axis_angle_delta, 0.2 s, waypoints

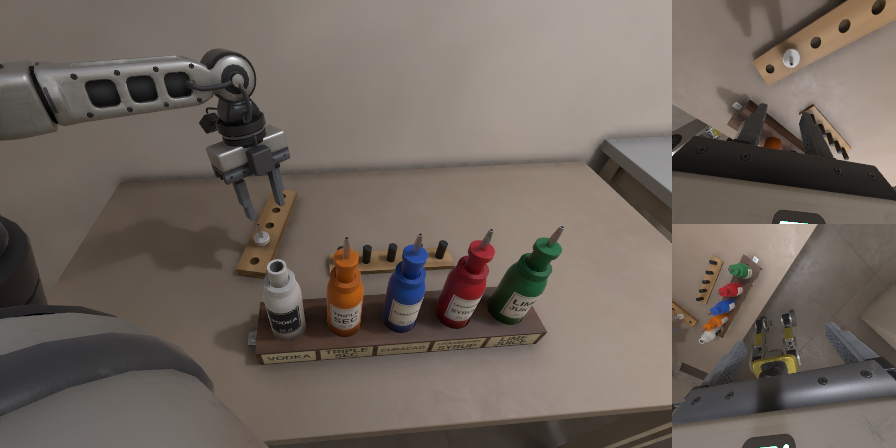R 371 -159 1303, 0 0 -100, 0 -100 0, 110. L 372 393 937, -5 -16 -99, 97 -25 0, 46. Base. Head 36 45. Camera 106 48 1309, 57 42 -71, 59 -81 0

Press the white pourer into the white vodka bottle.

right position: 0.0 0.0 0.0
left position: 0.8 3.9 -4.4; rotation: -0.99 0.16 0.00 2.1
base: 0.0 0.0 0.0
head: -0.1 -0.1
